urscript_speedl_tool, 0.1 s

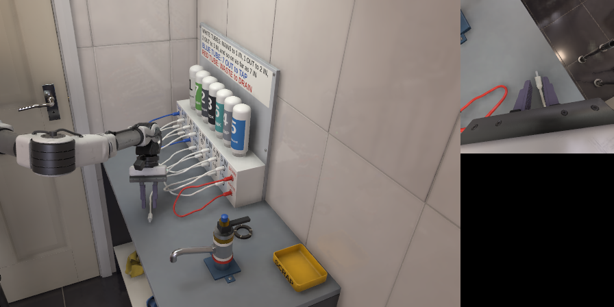R -216 802 983, 5 89 -46, -99 0 -11, 23. Base. Camera 856, 2 52 85, 100 -5 0

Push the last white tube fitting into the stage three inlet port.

speedl(in_tool([-0.045, 0.001, 0.092, 0.06, 0.00, -0.13]), a=5)
rq_move(203)
set_base([0.000, 0.000, 0.00])
